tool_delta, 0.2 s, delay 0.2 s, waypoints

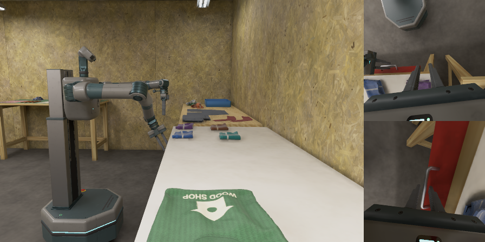R -112 502 1866, 47 88 -1, 88 -47 -2, 29. L -152 295 2198, 0 98 -18, 1 18 98, 29. Base. Camera 1206, 0 16 99, 100 0 0

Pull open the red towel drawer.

R500501506500500499500 L500500500501500500500 B500500500
